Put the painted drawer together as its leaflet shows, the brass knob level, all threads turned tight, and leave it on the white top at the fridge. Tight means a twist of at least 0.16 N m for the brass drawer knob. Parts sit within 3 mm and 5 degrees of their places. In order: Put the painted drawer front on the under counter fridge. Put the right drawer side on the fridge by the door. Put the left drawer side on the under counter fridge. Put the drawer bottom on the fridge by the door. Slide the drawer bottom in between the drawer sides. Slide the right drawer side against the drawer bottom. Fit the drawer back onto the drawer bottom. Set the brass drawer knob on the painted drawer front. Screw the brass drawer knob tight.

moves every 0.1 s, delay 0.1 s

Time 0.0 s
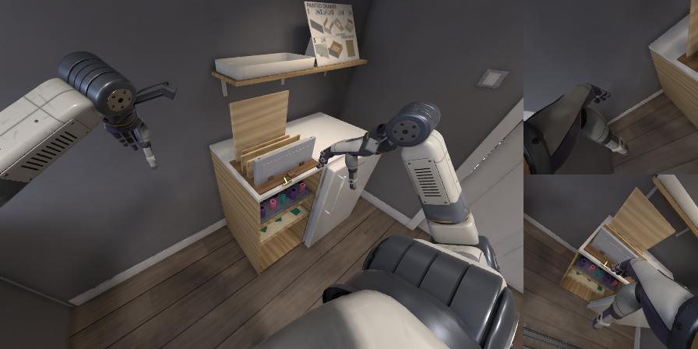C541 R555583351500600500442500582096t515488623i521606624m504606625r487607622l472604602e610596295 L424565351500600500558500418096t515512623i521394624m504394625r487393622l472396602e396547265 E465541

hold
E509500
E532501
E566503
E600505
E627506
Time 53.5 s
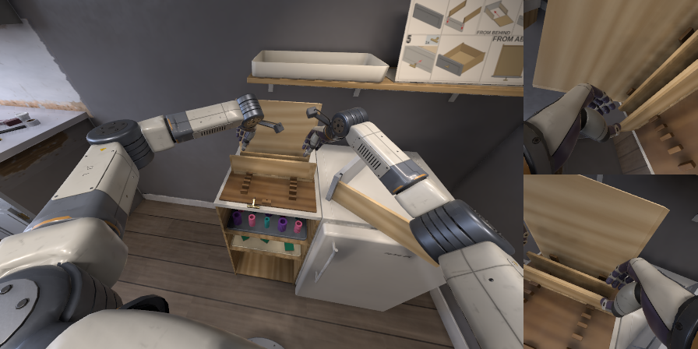C543 R544601394463593506516500599030t515524624i521569625m504569625r488570622l472571610e585573290 L483601404468595505484500401029t515475624i521431626m504431625r487431621l473428609e422557336 E522543

R500528499 L501527500
R500524499 L500524500
R500521499 L500521500
R500517500 L500517500
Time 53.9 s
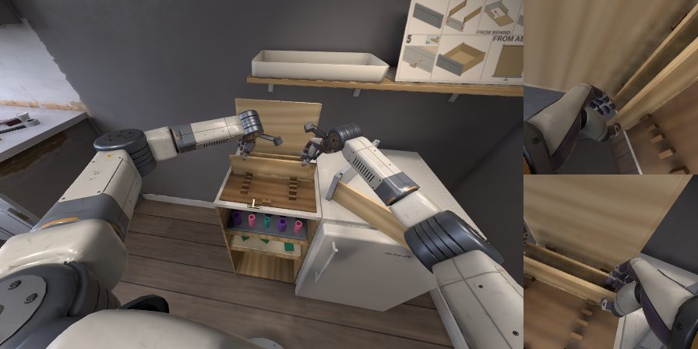C543 R544612393463593506516500599030t515524624i521569625m504569625r488570622l472571610e585578288 L483612403468595505484500401029t515475624i521431626m504431625r487431621l473428609e422561335 E522543

R500515500 L500515499
R500511500 L500511500
R500507500 L500507500
hold
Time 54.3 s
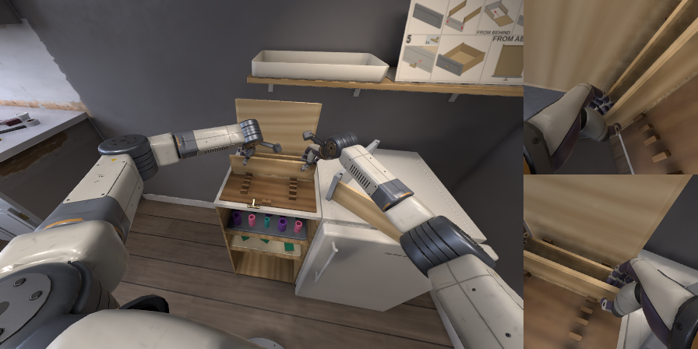C543 R544618393463593506516500599030t515524624i521569625m504569625r488570622l472571610e584580288 L483617403468595505484500401029t515475624i521431626m504431625r487431621l473428609e422563335 E522543

hold
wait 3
L501500500
hold
hold
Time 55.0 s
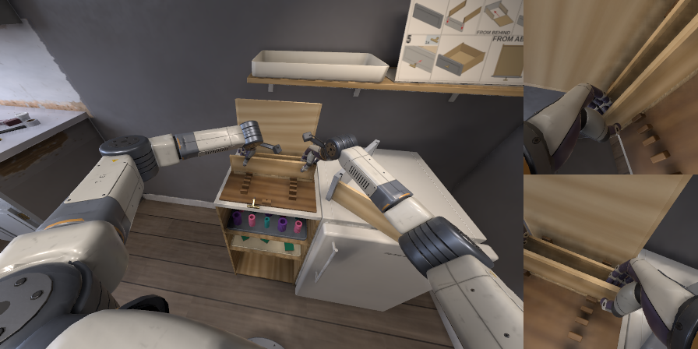C543 R544618393463593506516500599030t515524624i521569625m504569625r488570622l472571610e584580288 L484618403468595505483500401029t515475624i521431626m504431625r487431621l473428609e423563335 E522543

hold
Rt500504500i500495500m500495500r500495500l501494500 Lt500496500i500506500m500505500r500505500l500505500
hold
Rt500504500i500495500m500495500r500495500l500494499 Lt500496500i500507500m500505500r500505500l500505500
Rt500503500i500495500m500495500r500495500l500494499 Lt500496500i500507499m500505500r500505500l500504500
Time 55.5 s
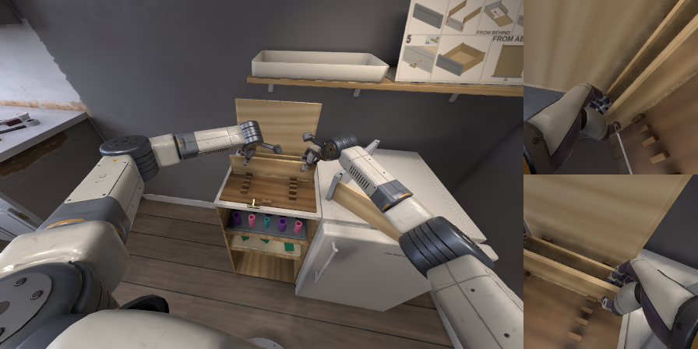C543 R544618393463593506516500599021t515528624i521564625m504564625r488565622l473565609e584580288 L484618403468595505484500401020t515471624i521437626m504436625r487435621l473433609e423563335 E522543

Rt500503500i500495500m500495500r500495500l500494500 Li500507499m500505500r500505500l500504500
Rt500503500i500495500m500495500r500495500 Lt500497500i500506500m500505500r500505500l500504500
Rt499504500i500495500m500495500r500495500l500495500 Lt500496500i499500500m500505500r500505500l500504500
Rt499504500i500495500m500495500r500495500l500495500 Li500499500m500505500r500505500l500504500
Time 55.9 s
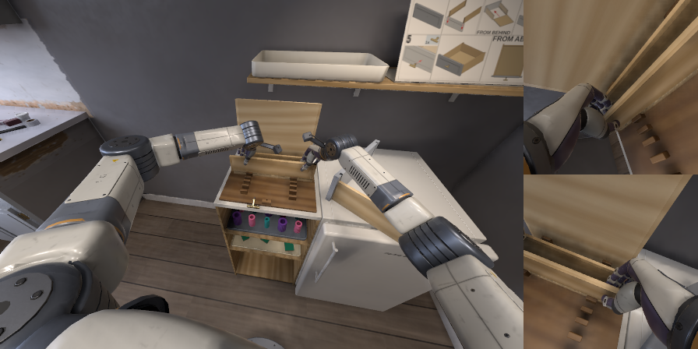C543 R544618393463593506516500599012t515532624i521558626m504559626r488559622l473559609e584580288 L484618403468595505484500401011t515468624i521442626m504442625r487441622l473438609e423563335 E522543

Rt500504500i500494500m500494500r500495500l500495500 Lt500501500m500505500r500505500l500504500
Rt501504499i500497499m501498499r500499499l500496500 Lt500495498i500505499m500501499r500505500l500507500
Rt502516495i500493497m501497498r500497499l500498500 Lt501483494i499510497m501503498
Rt503527489i499489494m501495496r500497499 Lt503472489i499515494m501505496r501503499
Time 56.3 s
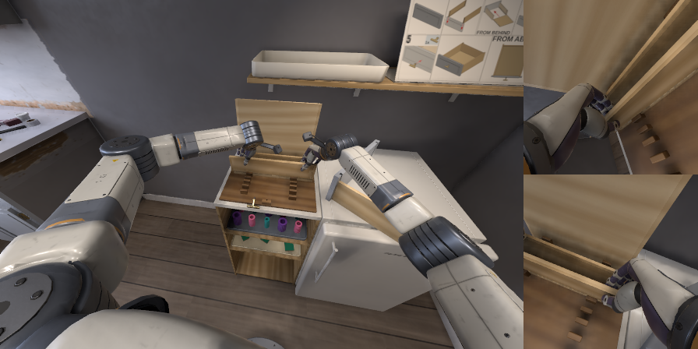C543 R544618393463593506516500599009t515532625i521555625m504556626r487556622l472555610e584580288 L484618403468595505483500401008t515468624i521444625m504444625r487445622l472445609e423563335 E522543

R499494500t503529488i499487494m500493496l501498499 L500494500t503472489m501506497r501505498
R499483500i499486494m500492496r501496498l501497499 L500483500i500513495e499491501
R500471500r501495498 L500471500m500507497e498486501
R500463499m501492497 L500463499e498483501
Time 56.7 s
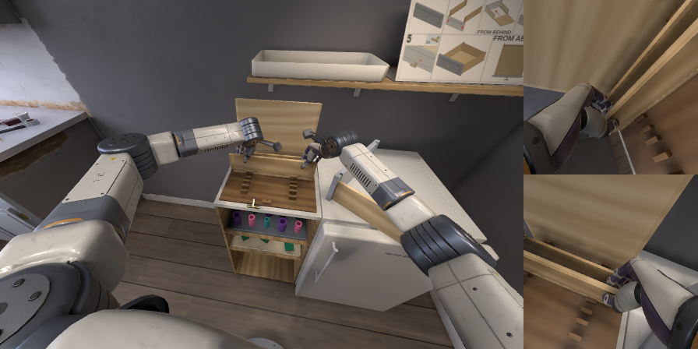C543 R544612393463593506516500599007t515534624i521555625m504556625r488556622l472555610e585578288 L483612403468595505483500401007t516466624i522444625m505444625r487445623l472446609e422560335 E522543

R500457499t503528488r500496499 L501457499i498514494r501506497e499482501
R500453500 L500453500e499479501
R500453500e503473506 L500452500
R500456500 L500455500
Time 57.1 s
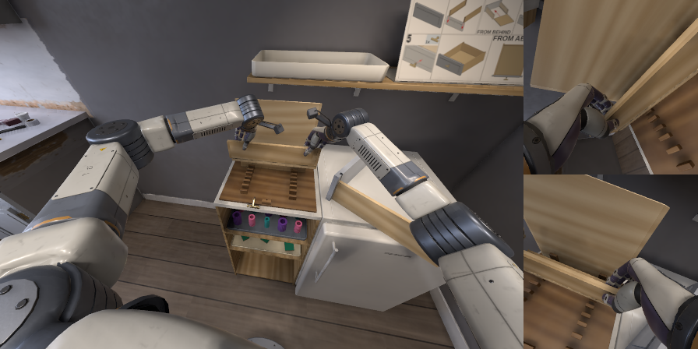C543 R544594393463593506516500599007t515534624i521555625m504556625r487556622l472555610e586568290 L483594403468595505483500401006t515466624i520444625m504444625r487445622l472446609e422552335 E522543

R500462500 L501462500
R500475499 L500475499
R500485500r501495498 L500485500
L500494500
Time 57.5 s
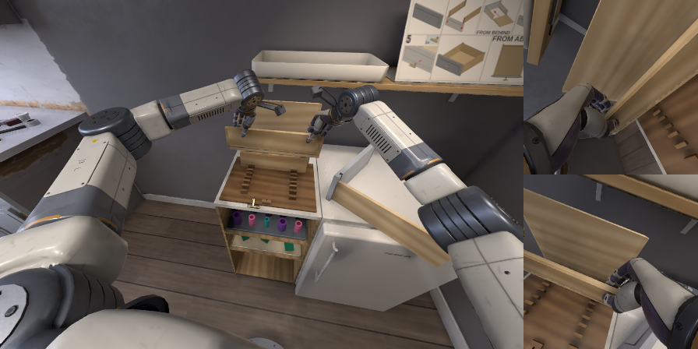C543 R544583393463593506516500599007t515534624i521555625m504556625r487556622l472555610e586562292 L484583403468595505483500401006t515466624i520444625m504444625r487445622l472446609e423548336 E522543

hold
R500499500
hold
hold
hold
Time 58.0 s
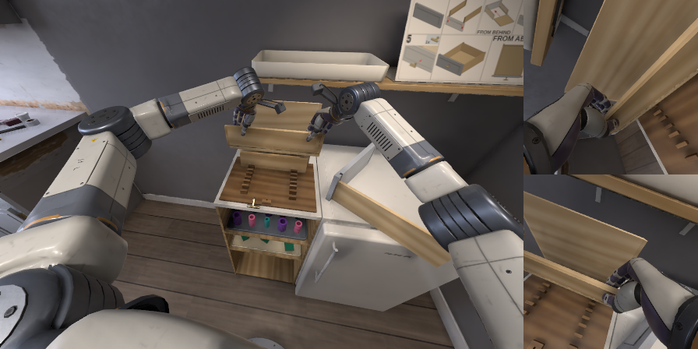C543 R544582393463593506516500599007t515534624i521555625m504556625r487556622l472555610e586562292 L484582403468595505483500401006t515466624i520444625m504444625r487445622l472446609e423547336 E522543

R500500500 B501497499
Ri499487495l502497499 B502490495
B504480489
B507469483
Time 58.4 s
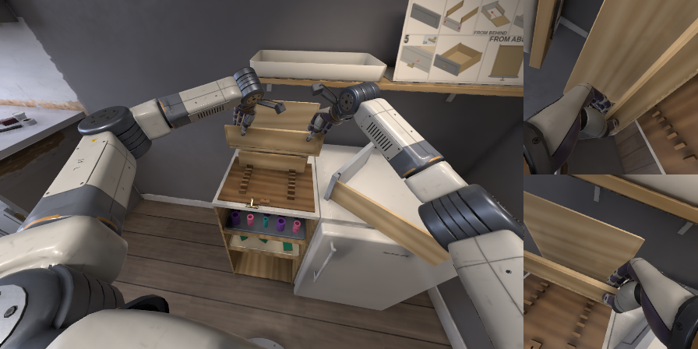C543 R544582393464593506516500599007t515534624i522555625m504556625r487556622l473555610e587562291 L484583403468595505483500401006t515466624i520444625m504444625r487445622l472446609e424547335 E522543

R505500499500501501500 L506498499 B510459478
R505500499 B513450473
B516443469
B518438467
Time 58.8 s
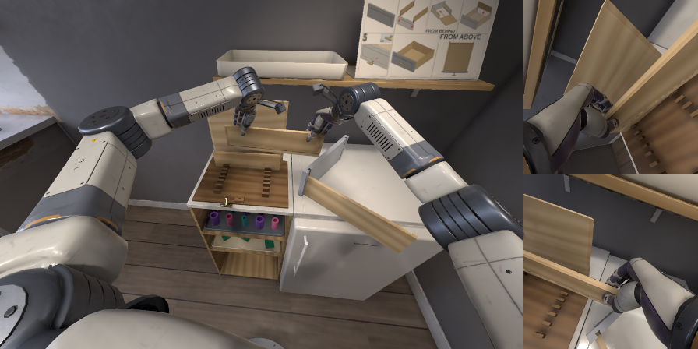C543 R544583393463593506516500599007t515534624i522555625m505555625r487556622l473555610e586562291 L484582403468595505483500401006t515466624i520444625m504444625r487445622l472446609e423547336 E522543

B520436465
B523435463
Lm500506497 B525436464
B525438465
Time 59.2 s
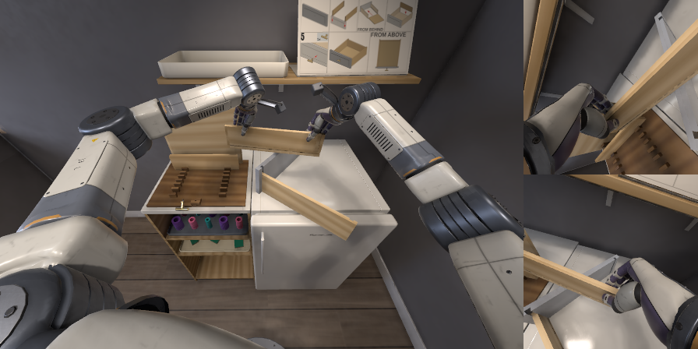C543 R544582393463593506516500599007t515534624i522555625m505555625r487556622l473555610e586562292 L484582403468595505483500401006t515466624i520444625m504444625r487445622l472446609e423547336 E522543

B525442467
B524450470
B522457475
B518465480
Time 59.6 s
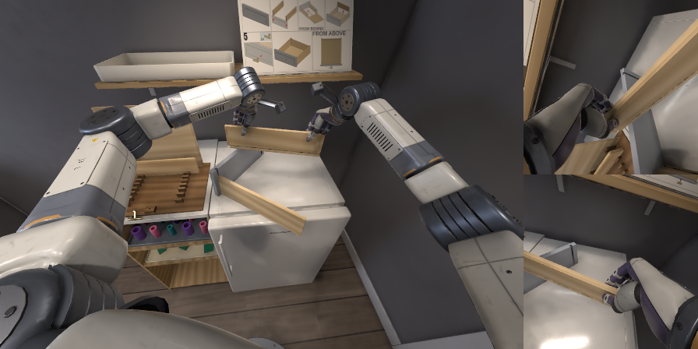C543 R543583393463593506516500599007t515534624i522555625m505555625r487555622l473555610e585562292 L483582403467594505483499401006t515466624i520444625m504444625r487445622l472446609e422547336 E522543

L497500500501499499500 B514474485
L497499499 B509484490
B504493495
hold
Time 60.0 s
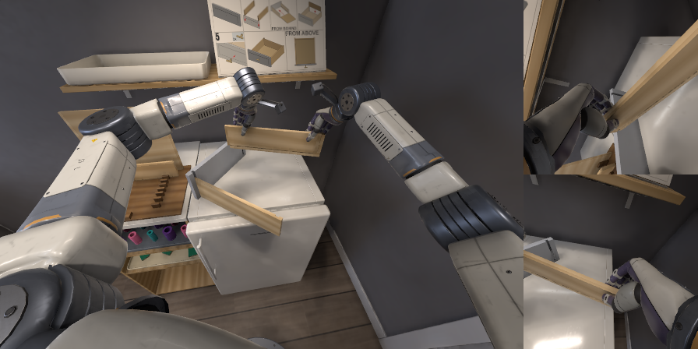C543 R543583393463593506516500599007t515534624i522555625m505555625r487555622l473555610e585562291 L483582403468595506484500401006t515466624i520444625m504444625r487445622l472446609e422547336 E522543

hold
hold
hold
hold
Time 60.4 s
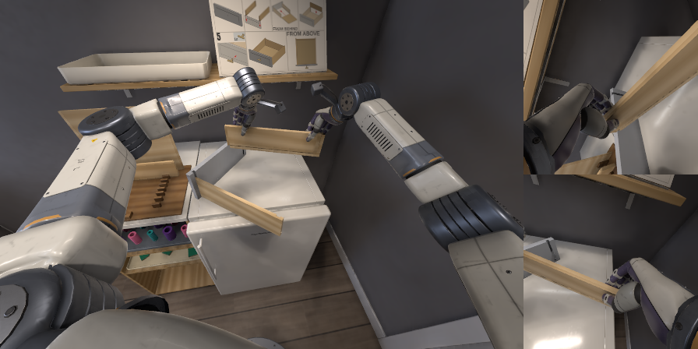C543 R544582393463593506516500599007t515534624i522555625m505555625r487555622l473555610e586562292 L484582403468595506484500401006t515466624i520444625m504444625r487444622l472446609e423547336 E522543

Lt504474489r501507496
hold
Rt504528488m500494497r501494498
hold
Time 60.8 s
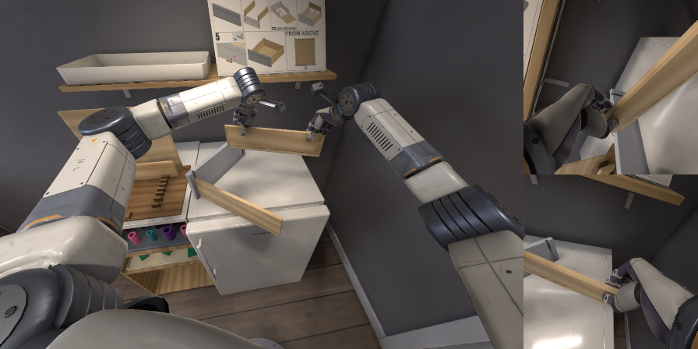C543 R544583393463593506516500599007t515534624i522555625m504556625r487555622l473555610e586562292 L484582403468595506484500401006t515466624i520444625m504444625r487445622l472446609e423547336 E522543

hold
R504500503499506500500 L506500513500505500500
R507500506499511500500 L512500527499510500500
R508500508499514501500 L515501535499512501500
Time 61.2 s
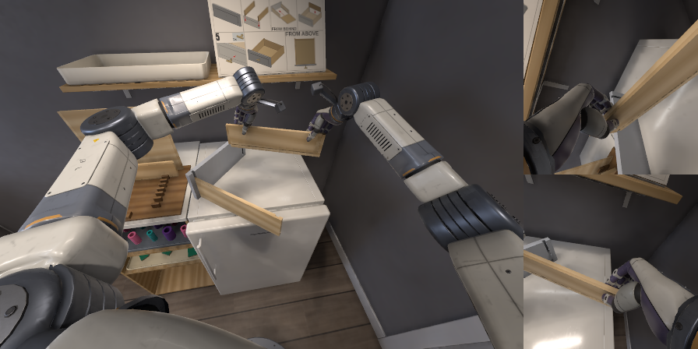C543 R545582395464593508523501597007t516534624i522555625m504556625r488555622l473555610e585561292 L486582409469595507477500403006t515466624i520444625m504444625r487445622l472446609e426548337 E522543

R507501508498514501500 L515501536499513501500m501505498r501506497
R505501508498514500500 L515501535499513500500
R502500508499513500500 L513500534499513500500
R500502508499512500500 L509503529500510500500
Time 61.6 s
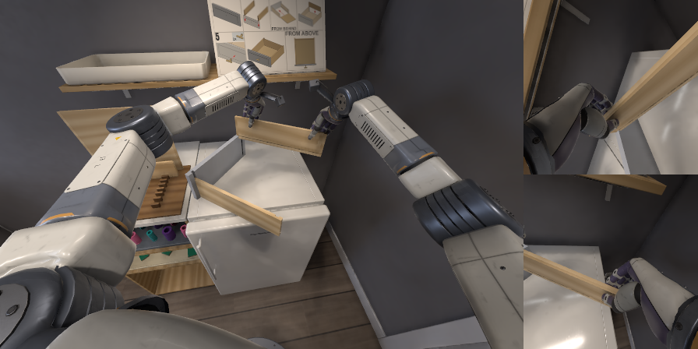C543 R547583398465593513540503592007t516534624i522555625m504556625r488555622l473555610e582560293 L492583423470595510459497409006t515466624i520444625m504444625r488444621l472446609e437548339 E522543

R498506508499509500500e490492503 L506506524500508500500
R496510507499506500500e492492502 L501510516500505500500
R494511505e494493502 L497511510
R494509503500502500500e495496502 L496509505501501500500
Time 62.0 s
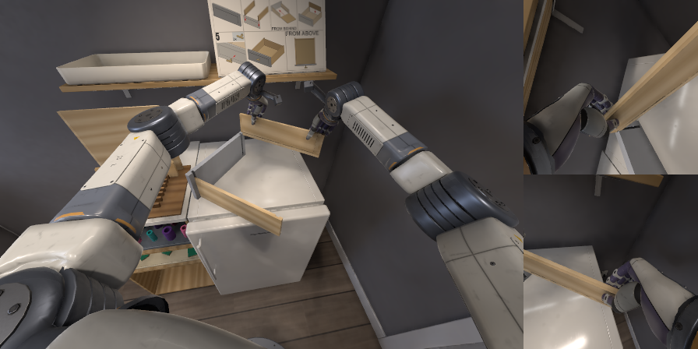C543 R546587401465593514548504588007t516534624i522555625m504555625r488555622l473554610e578557295 L492587431470595512452496412006t515466624i520444625m504444625r488444621l472446609e443550340 E522543

R496506502e497497501 L497506502
L498503501
hold
hold
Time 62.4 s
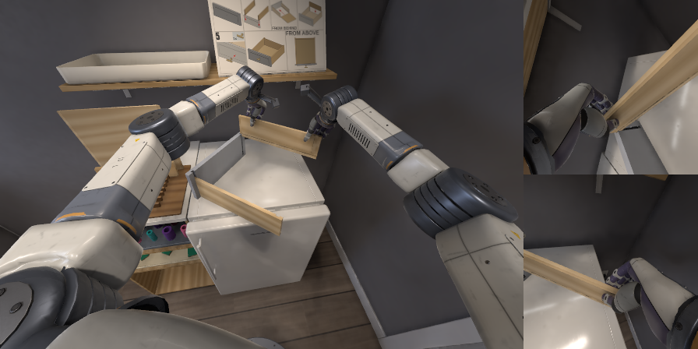C543 R545588402466593515548504587007t516534624i522555625m504555625r488555622l473554610e578556295 L492588431471595513451497413006t515465624i520444625m504444625r488444621l472446609e443550340 E522543

L500499499
hold
R498500500 L498500500
R496500501501500500500 L496500500501499500500
R495502501e499498500 L495501500
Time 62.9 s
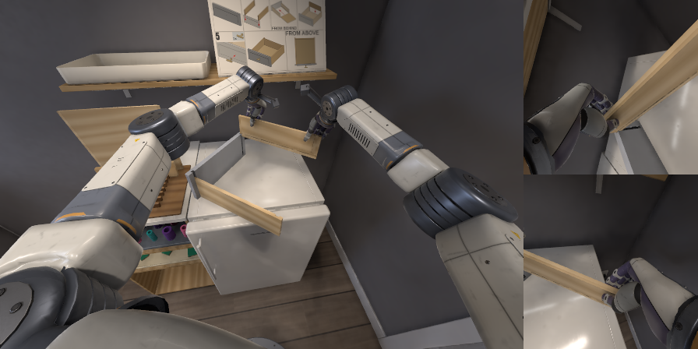C543 R544588402466593515548504587007t516534624i522555625m504555625r488555622l473554610e577556295 L491588431471595513451497413006t515465624i520444625m504444625r488444621l472446609e442551340 E522543

R496504501e500496499 L496504500
R499506500t503528488r501493497e501496500 L499506500
R500508500e500498501 L501508500
R501507500500501500500e501499500 L501508500
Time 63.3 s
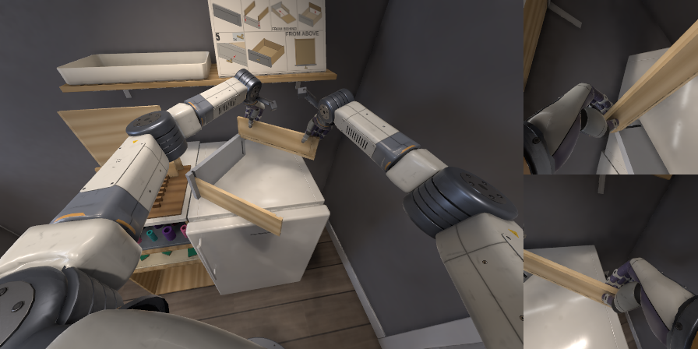C543 R543591402466593516548503588007t516534624i522555625m504555625r488555622l473554610e578555295 L490590432471595514452498413006t515466624i520444625m504444625r488444621l472446609e442552340 E522543

R500505501e500499500 L500509500
R500504501e501498500 L499509501t505475489m500506497r500505497l500501500
L499509501
hold
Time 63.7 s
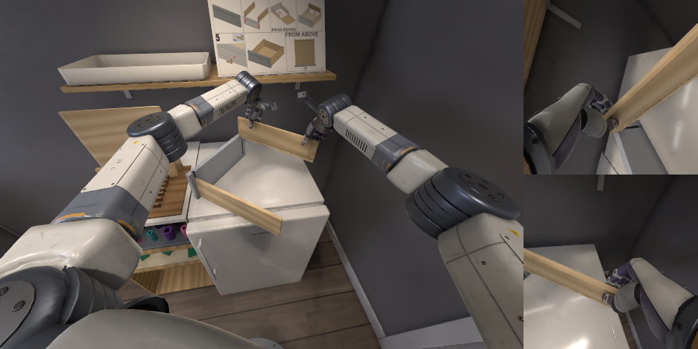C543 R543593402466592516548503588007t516534624i522555625m504556625r488555622l473554610e578555296 L490590432471594514451498413006t515466624i520445625m504444625r487444621l472447609e441552341 E522543

Lt505474490m500505498r501504498
R499500502
R499499502 L498507501
R499495502 L498504501
R499491501e500490501 L499499501e498496500
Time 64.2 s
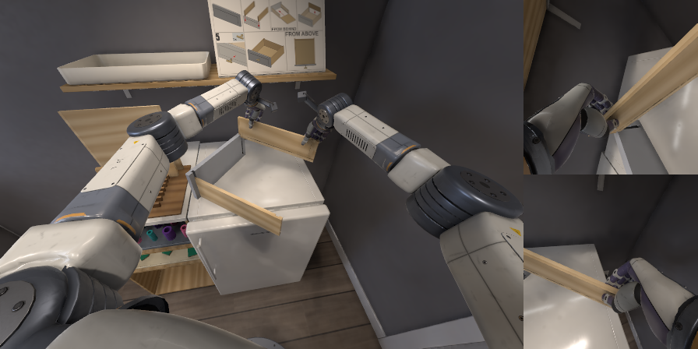C543 R543592402466592516548503588007t516534624i522555625m504555625r488555622l473554610e578554295 L490590432470594514451498413006t515466624i520445625m504444625r487444621l472447609e441552340 E522543

R499490501e500488500 L499496501e499495499
R500490501e499489500 L500494500e501495500
R500492500 L500493500r501503499l501501500
R501494499 L501493500
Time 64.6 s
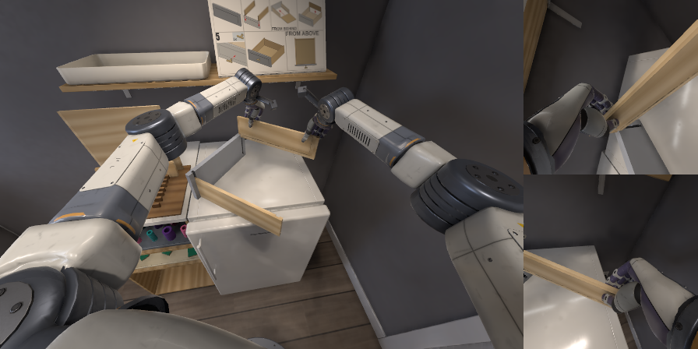C543 R543588402466593516548503588007t516534624i522555625m504555625r488555622l474554609e578551295 L490589432471595513452497413006t515465624i520444625m504443625r487444621l472447609e442550340 E522543

R500497499
hold
hold
hold
L500499499
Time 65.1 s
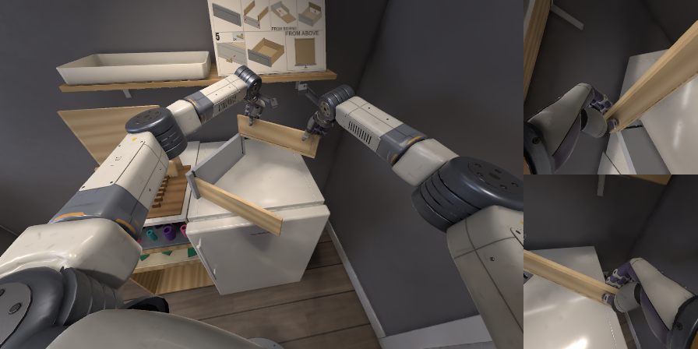C543 R543588402466593516548503588007t516534624i522555625m504555625r488555622l474554609e578550295 L490588432470595513452497413006t515465624i520444625m504443626r488443621l473447609e442550340 E522543

hold
Rm500495498
R499500500
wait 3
R502498499500501499500 L502500499500500499500
R503496499500501498500 L504500498500500498500
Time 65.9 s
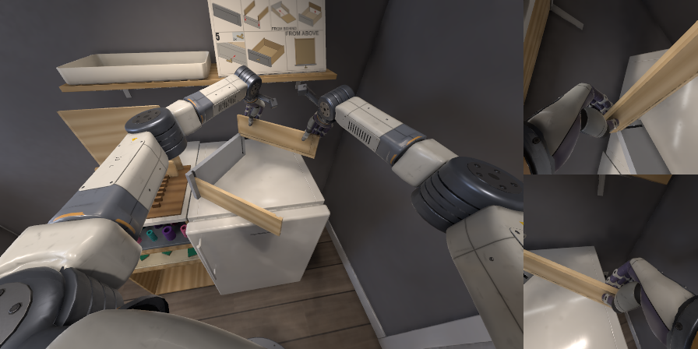C543 R543588402466593516548503588007t516534624i522555625m504556626r488555622l474554609e578550295 L490588432471595513451497413006t515465624i520444625m504443626r488443621l472447609e442550340 E522543

R504496498500501498500 L505500498500500497500
R503496498500501498500 L504500498t506475490m500507497r500503499l499500500
R503497499 L503500499500500498500
L502500499
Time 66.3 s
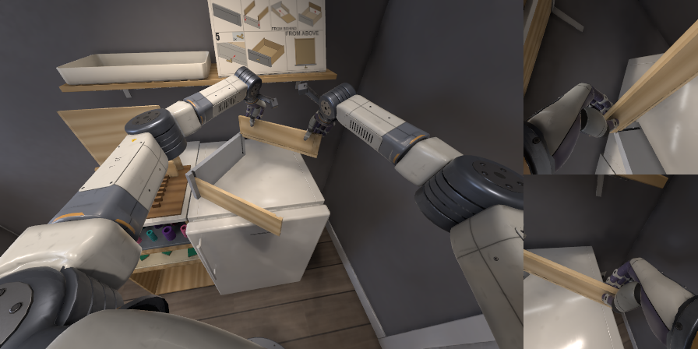C543 R545587401469594516549501587007t516534624i522555625m504556626r488555622l474554609e579549295 L492588431474596513451499413006t515465624i520444625m503443626r488443621l472448609e441550340 E522543

L501500500500499499500
hold
hold
hold
R498502500500501501500 L499499499501500501500
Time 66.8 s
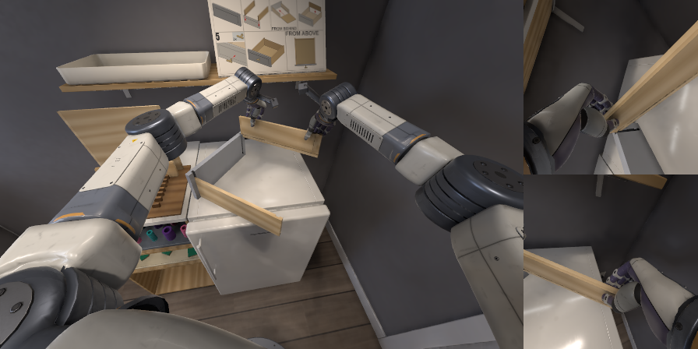C543 R545587401469594516549501587007t516534624i522555625m504556626r488555622l474554609e579549295 L492588431474596513451499413006t515465624i520444625m503443626r488443621l471448609e441551340 E522543

R496505500501501502500l500497499 L497499499501500503500
R495506501501501503500 L496500500
R496505501 L496501501501499501500
R497505501 L498504501
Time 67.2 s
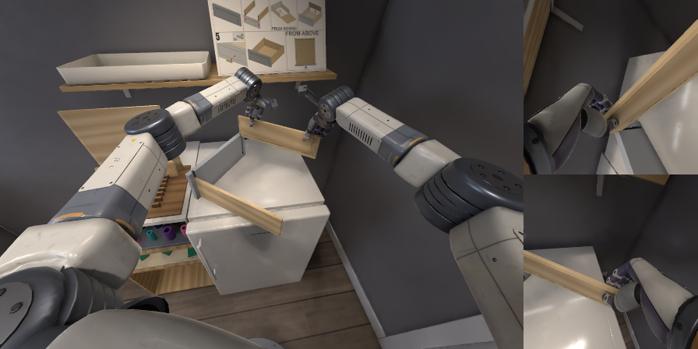C543 R544589402467593517549502587007t516533624i522555625m504555626r488555622l473554609e579551295 L490589432472595514451499413006t515465624i520444625m503443626r488443621l471448609e441551340 E522543

R498506501 L499506500
R499507500 L500506500500500500500
R500507500 L500506500
R500506500 L500505499
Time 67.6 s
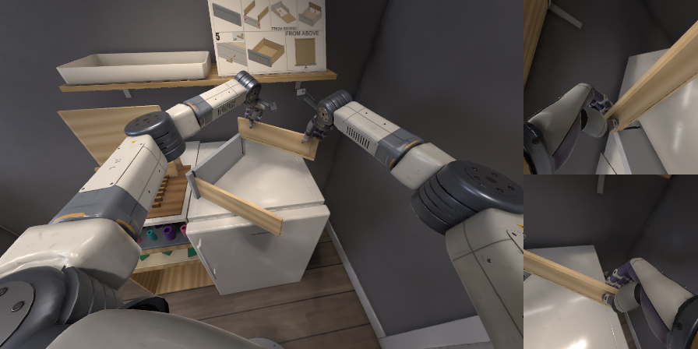C543 R543591402467593517549502587007t516534624i522555625m504555626r488555622l473554609e579553295 L490591432472595515451499413006t515465624i520444625m503443626r488443621l471448609e440552340 E522543

R500504500 L500504499
hold
hold
hold
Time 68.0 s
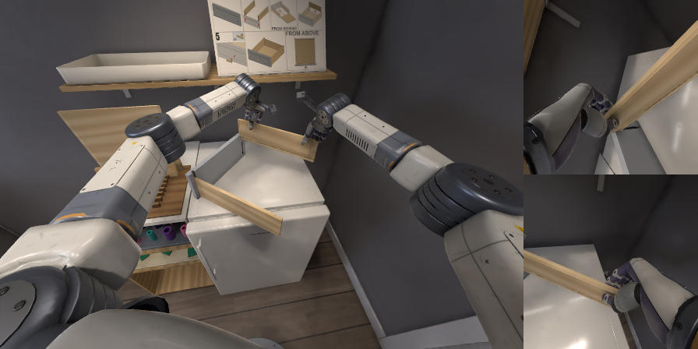C543 R543593402467593517549502587007t516533624i522555625m504555626r488555622l473554609e579553295 L490593432472595515451499413006t515465624i520444625m503443626r488443621l471448609e440553340 E522543

R500512500 L501512499
R500525500500500500500 L501525499
R500534500 L500533500
R500532501e498513500 L500533500
R500532501 L500532500500499500500
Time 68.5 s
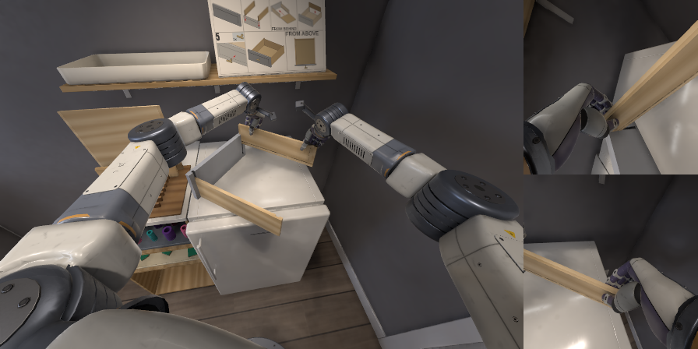C543 R543603402467593516548502588007t516534624i522555625m504555626r488555622l473554609e578559294 L490602432471595514451499413006t515465624i520444625m503443626r488443621l471448609e440558339 E522543

R500531500 L501531499
R500529500 L501530499e503510499
R501527500r501492496 L501527499
R500520500 L501521499
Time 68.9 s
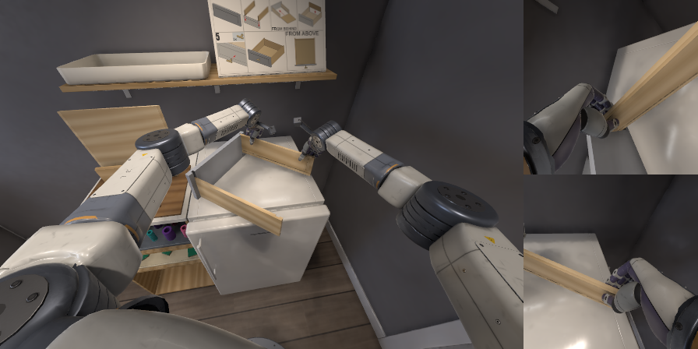C543 R543615402467593516548502588007t516534624i522555625m504555626r488555622l473554609e576565294 L490615432471595514452499412006t515465624i520444625m503443626r488443621l471448609e441563339 E522543

R500514500 L500514499
R500507500 L500507500t505476490m501507496r500502499
R500504499 L500503499
L501501499
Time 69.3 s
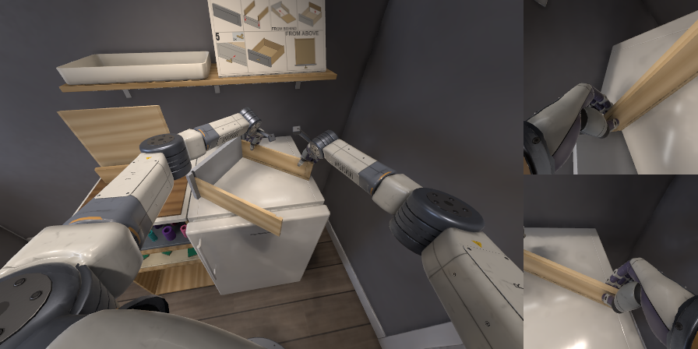C543 R543621402467593517548502588007t516533624i522555625m504555626r488554622l473554609e575567294 L490620432471595514452499413006t515465624i520444625m503443625r487443621l471448609e442565339 E522543

R500501500
hold
hold
R500501501500500500500t502522492i499491496m500497498r501495498l500498499 L500501500t504482494i500511496m501506498r500502500
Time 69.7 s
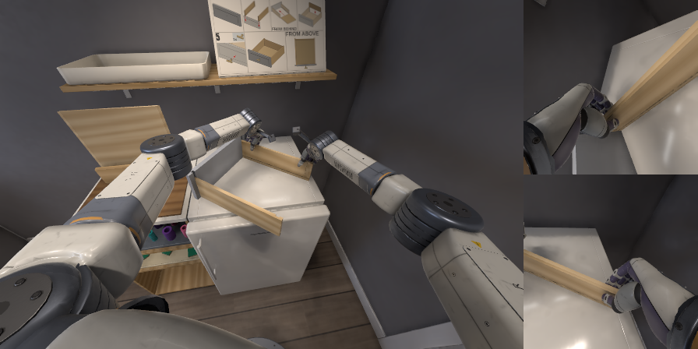C543 R543621402467593517548502588007t516533624i522555625m504555626r488554622l473554609e575567294 L490620432471595515452499412006t515465624i520444625m503443625r487443621l471447609e442565339 E522543

Rt500508498i499497499m500499500r500498499l500499500 Lt501494498i500504499m500502499r500501500
Rt500499500i500501500m500501500r500501500l500501500 Lt500501500i500499500m500499500r500499500l500499500
Rt500497500i500503500m500503500r500503500l500502500 Lt500503500i500497500m500497500r500497500l500498500
Rt500495500i501505500m500505500r500504500l501503500 Lt500505500i500495500m500495500r500496500l500496500
